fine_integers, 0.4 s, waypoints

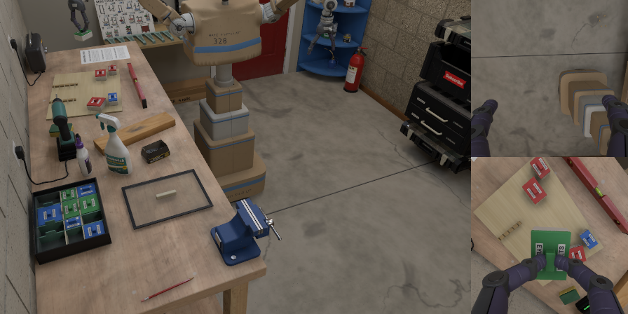R -54 -742 1228, 0 0 -100, 75 66 0, 5, tips 0 -11 145, 0 11 146. L 440 356 1147, 0 0 -100, 0 -100 0, 126, tips 0 75 146, 0 -74 147. Base. Camera 1977 -832 1965, -70 33 -63, 41 91 2
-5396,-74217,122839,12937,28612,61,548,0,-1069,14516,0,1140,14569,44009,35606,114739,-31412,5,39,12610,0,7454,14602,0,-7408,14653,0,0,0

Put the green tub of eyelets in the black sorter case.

-5491,-74239,122814,12926,28634,58,0,0,1077,13375,0,-1949,12791,43907,35601,114753,-31412,9,36,12610,0,7454,14602,0,-7408,14653,772,-112,0
